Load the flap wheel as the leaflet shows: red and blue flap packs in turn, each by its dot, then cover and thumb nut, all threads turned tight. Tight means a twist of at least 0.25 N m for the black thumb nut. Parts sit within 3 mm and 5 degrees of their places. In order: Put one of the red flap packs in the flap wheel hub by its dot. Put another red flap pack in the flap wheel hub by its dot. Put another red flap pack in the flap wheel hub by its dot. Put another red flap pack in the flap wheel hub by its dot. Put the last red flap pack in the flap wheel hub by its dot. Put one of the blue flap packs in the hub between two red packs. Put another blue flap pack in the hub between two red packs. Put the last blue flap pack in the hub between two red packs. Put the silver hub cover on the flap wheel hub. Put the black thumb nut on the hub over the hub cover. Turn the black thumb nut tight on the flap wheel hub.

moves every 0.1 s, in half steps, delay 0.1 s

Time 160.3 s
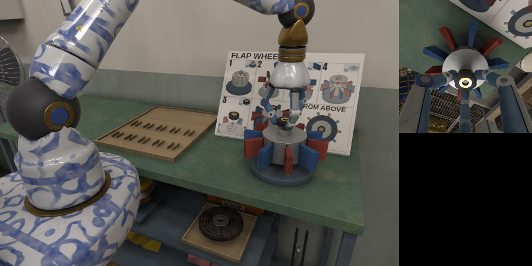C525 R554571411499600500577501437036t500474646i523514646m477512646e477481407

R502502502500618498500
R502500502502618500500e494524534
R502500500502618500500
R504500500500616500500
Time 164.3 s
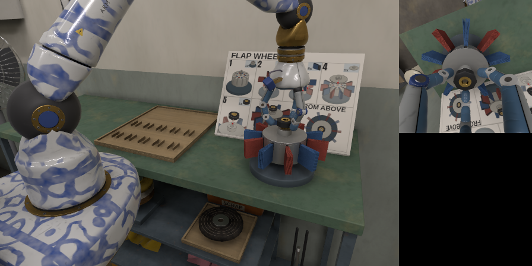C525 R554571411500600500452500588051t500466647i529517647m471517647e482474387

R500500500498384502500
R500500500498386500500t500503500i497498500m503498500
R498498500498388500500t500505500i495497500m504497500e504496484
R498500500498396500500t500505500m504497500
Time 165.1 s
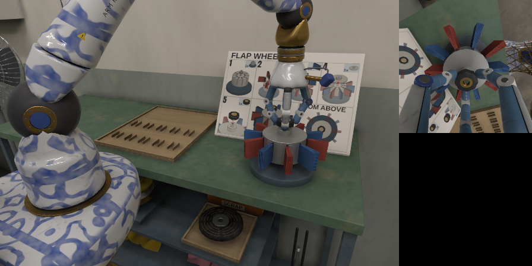C525 R554571411500600500403500474039t500473647i525515647m477513647e485474380

R500500500502564500500t500504498i491495497m507497497
R500500500502592498500t500508497i486493496m510493495
R500498500502608498500t500509496i486493495m512493495
R500498502502612500500t500510496i485493494m513492494
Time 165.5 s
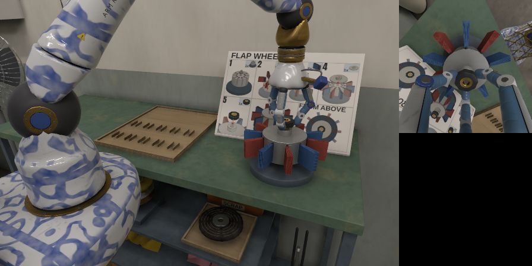C525 R554571411500600500403500524036t500474647i524513647m478513646e484474383

R500498502502614500500t500512495i484493493m514492493
R500498502502616500500i483493493m514491493
R500498502502614500500
R500498502502614500500
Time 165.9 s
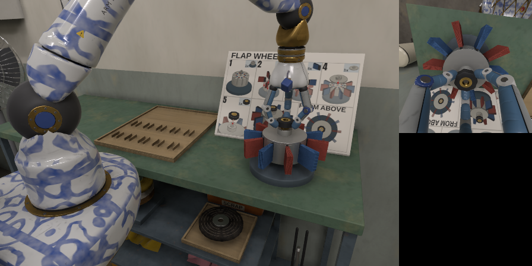C525 R554571411500600500452500588036t500474646i524513646m478512646e482474387

R500498502502616498500
R500498502502616498500
R500498502502616500500
R500498502504616500500
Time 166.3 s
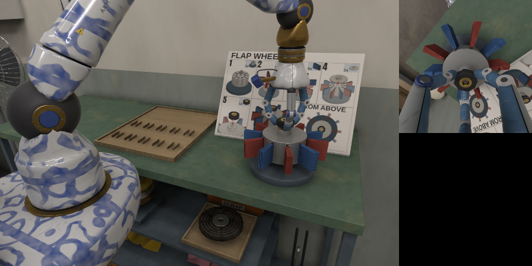C525 R554571411500600500534500594036t500474646i523513646m478512646e481475392

R500498502502614498500
R500498504502614498500
R500498504502616500500e490510533
R502498502502616500500i485493494m516493493
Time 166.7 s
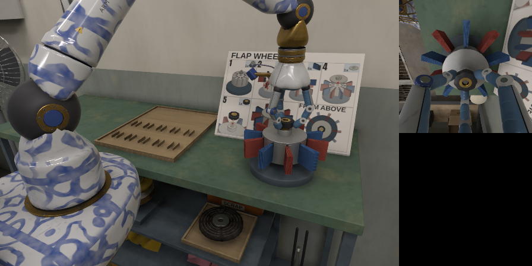C525 R554571411500600500592500539036t500474646i523513646m477511646e479477398

R502500502502616498500
R502500502502614498500
R502498502502614500500
R502500502502616500500
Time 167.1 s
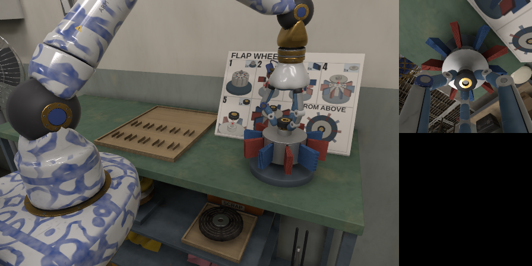C525 R554571411500600500591500458036t500474646i522513646m477512646e478479403

R502500502500616500500
R502500502500616500500
R502500502500612500500e492520533
R502500500500604498500
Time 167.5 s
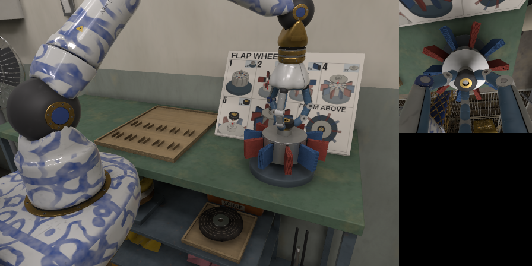C525 R554571411499600500529500404036t500475646i522514646m477512646e476483409

R502500500500580498500
R502498500500552500500
R502498500500524500500
hold
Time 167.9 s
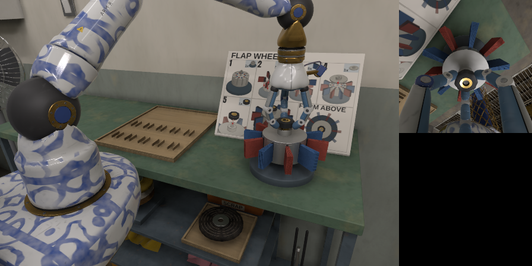C525 R554571411499600500479500402036t500475646i523514647m477513646e476485413

hold
R502500500500506500500t500514495i482489492m519489491
R502500500500512500500t500520491i475485487m527485485
R502500500500522500500i474485486m527484484
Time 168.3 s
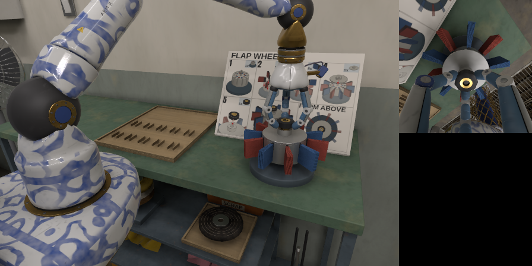C525 R554571411500600500474500403035t500475646i523514647m478513646e476485413

R502498498502532500500t500520490i474485485
R502498498502542500500i473485485
R502500498500546500500
R502498500500548500500
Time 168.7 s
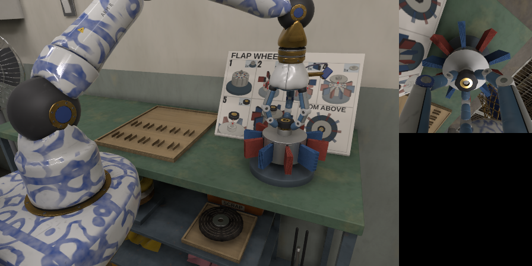C525 R554571411500600500451500413035t500476646i523513647m478513646e475486415

R502498498500548500500
R502498498500546500500
R502498498500542500500i471489485m524481484
R502498498500530500500i469490485m523479484
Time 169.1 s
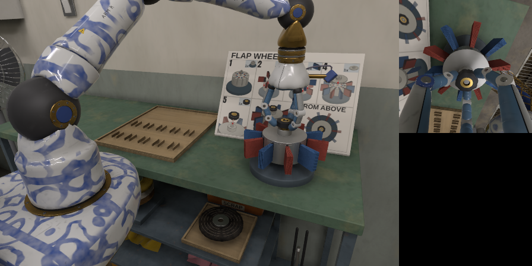C525 R554571411500600500426500433035t500476646i526511647m481516646e475488417

R502498496500518500500i468492485m521477485e499508508
R502498496500510500500
hold
Ri467493485m521476484
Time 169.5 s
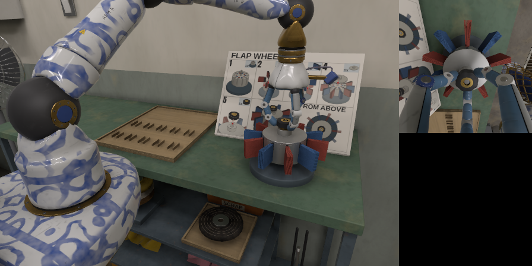C525 R554571411500600500419500442035t500476646i526511647m481516646e475489418

hold
Ri467494485m520474484
hold
Ri466495484m520474484
hold
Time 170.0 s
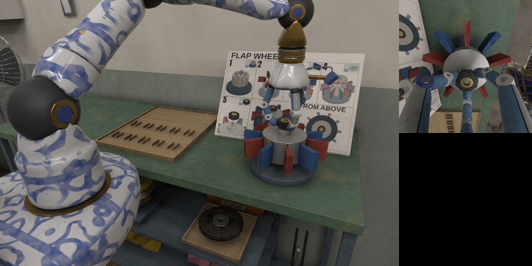C525 R554571411500600500419499442035t500476646i525511647m481516646e475489418

hold
R500498496500508500500i466496484m520473484
R500498496500512500500
R500498498500520500500
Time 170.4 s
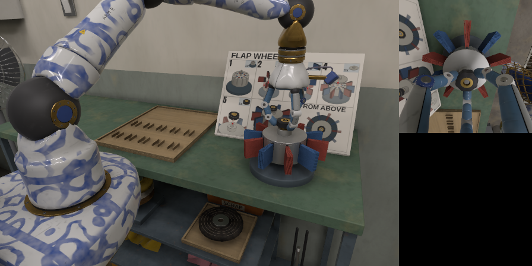C525 R554571411500600500418500443035t500476646i525512647m480515646e475490418

R500498498500526500500
R500498498502524500500i466497484m519472483
R500498498502518500500
hold
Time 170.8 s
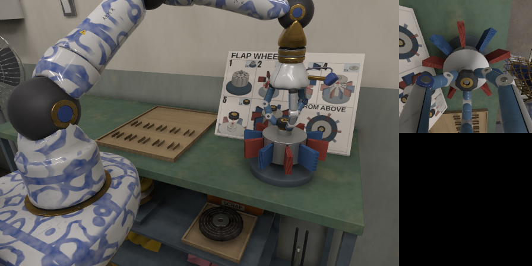C525 R554571411500600500411500454035t500476646i525512647m480515646e475490418

Rt501520491i465499484m519471483
hold
hold
Rt501520491i465500485m518470483
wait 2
Rt500510496i481500494m510483493
Rt500501500i500499500m501500500
Rt500499500i501500500m499500500
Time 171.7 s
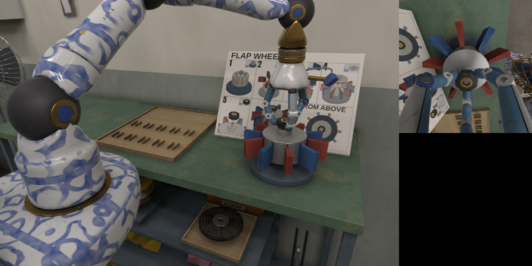C525 R554571411500600500410500455036t500475646i525512647m480516647e475490418

R500500498t500499500i501501500m499500500
Rt500499500i501502500m498499500
Rt500498500i502502500m498500500
Rt500494500i503504500m493501500
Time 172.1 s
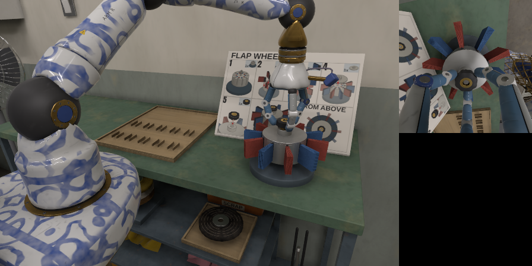C525 R554571411500600500410500457041t500473647i527513647m478518647e475490419

Rt500493499m492500499
Rt500496500i501503500m495500500
Rm498499500
R500494500
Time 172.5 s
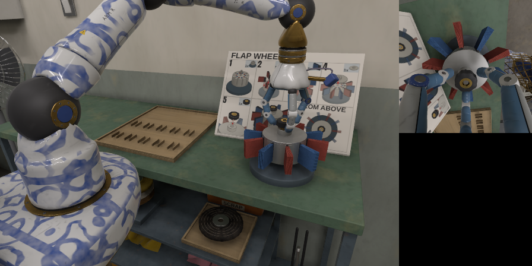C525 R554571411500600500409500458052t500466646i529516647m471518647e475490419

R500484500
R500470500t500494500i505503500m495502500
R498454500500496498500t500489500i510506500m490505500
R494450497500484496500t500487500i511507500m488507500
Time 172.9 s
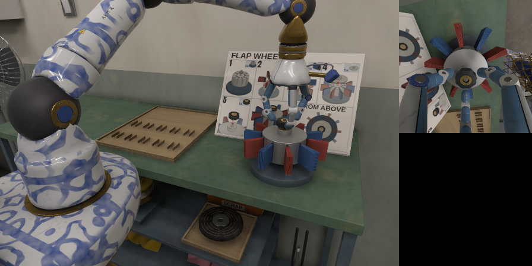C525 R554567411500600500410500457057t500463647i532518647m469518647e474488417

R487456494501464492500
R481464492501444488500
R475468489500426484500
R471466489498414480500e440440459
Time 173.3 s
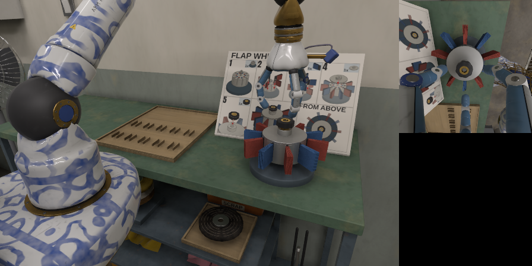C525 R551558410507600503427507432079t500453647i541524647m459524647e466478412

R469466489496412477500
R469468489492412477500
R469468489489410475500
R471468489487414474500
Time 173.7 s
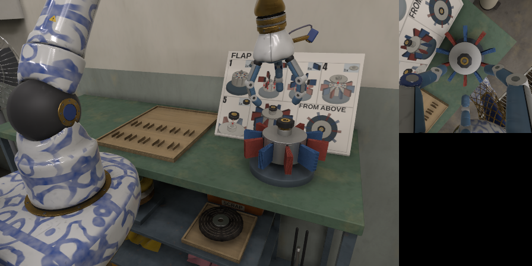C525 R545550408520598508484512402079t500452647i541524647m458524647e453465399

R473470489485422476500
R479478492486438480500
R486486496489458487500
R494492499495478493500
